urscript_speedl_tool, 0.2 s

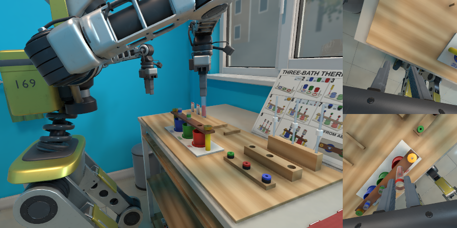R 105 111 669, 1 100 0, -24 0 -97, 17. L -123 153 1024, 0 100 0, 56 0 -83, 36. Base. Camera 325, -1 26 96, 100 5 0

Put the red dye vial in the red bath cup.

speedl(in_tool([-0.056, -0.016, 0.028, 0.00, 0.00, 0.00]), a=5) # right
rq_move(229) # right
speedl(in_tool([0.000, 0.000, 0.000, 0.00, 0.00, 0.00]), a=5) # left
rq_move(172) # left
set_base([0.000, 0.000, 0.00])
